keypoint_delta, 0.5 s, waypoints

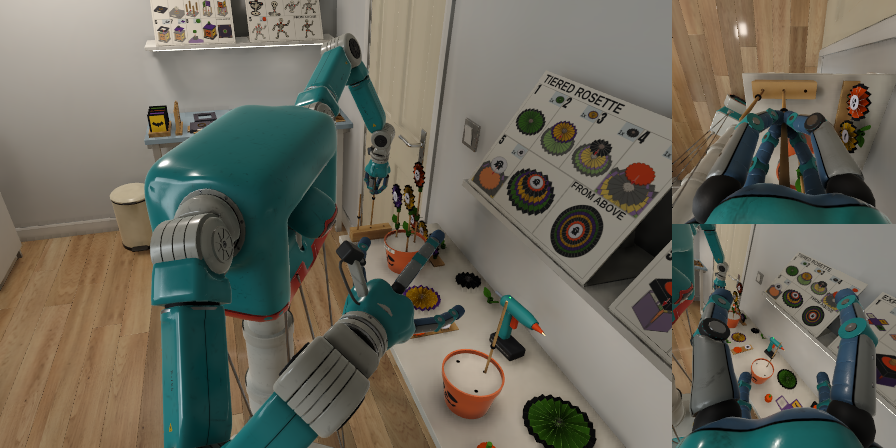R 98 376 482, 51 7 86, 79 37 -49, 126, tips 0 -73 123, 72 0 123, 0 72 123, -72 0 123. L 141 758 1459, -7 99 15, 51 -9 86, 1, tips 0 7 123, 7 0 123, 0 -7 123, -7 0 123. Base. Camera 953, 1 52 85, 100 -1 0

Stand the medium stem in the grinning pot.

R500500500 L514355405475501476468493495t500490494i488500492m500514492r512500492 B500500500
